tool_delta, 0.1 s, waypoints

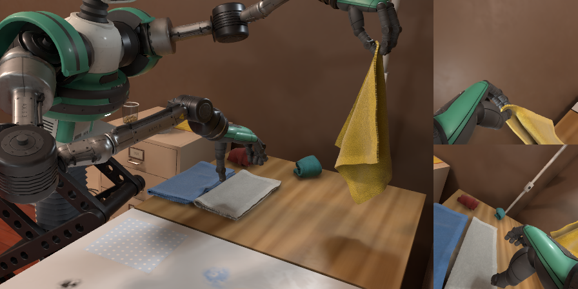R 74 388 970, 20 97 16, 73 -26 63, 79, tips 15 0 125, 21 94 125, 4 94 125, -13 95 122, -28 96 107. L 327 95 903, 30 91 -28, -65 41 64, 0, tips 15 -42 123, 20 -58 125, 4 -54 123, -13 -53 122, -28 -55 109. Base. Camera 670, 2 33 94, 100 -7 0

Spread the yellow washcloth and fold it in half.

R499501500501500499501t500500500i500500500m500500500r500500500l500500500 L499500500t502484493i500511496m500502499r500499500l500499500 B499500500
